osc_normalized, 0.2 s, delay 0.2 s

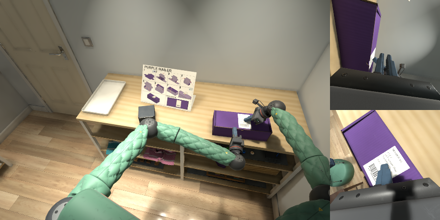R 980 -301 939, 7 57 -82, 99 -12 0, 0. L 849 -244 970, 98 22 0, 0 0 100, 8. Base. Camera 96 -190 1902, 60 32 -74, 40 -91 -7

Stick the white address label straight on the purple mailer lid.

[-0.137, -0.037, -0.013, 0.000, 0.000, 0.000, 0.99, 0.000, 0.000, 0.000, 0.000, 0.000, 0.000, 0.84, 0.000, 0.000, 0.000]
